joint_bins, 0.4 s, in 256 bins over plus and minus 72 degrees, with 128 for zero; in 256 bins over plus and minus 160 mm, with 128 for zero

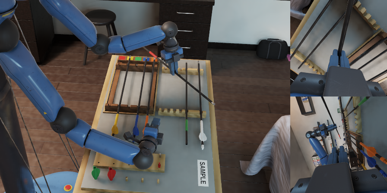R joints 10 23 52 87 -90 -15, 582 -77 170, 15 99 -6, -1 -6 -100, 8. L joints 9 32 77 3 -100 -66, 643 299 174, 15 -2 -99, -84 -54 -11, 8. Torso joints 793. Base. Camera 626 -1285 1229, -6 79 -61, 100 9 1

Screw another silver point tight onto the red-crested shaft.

127 130 123 133 128 124 1 128 128 128 128 128 73 0 128 128 128 128
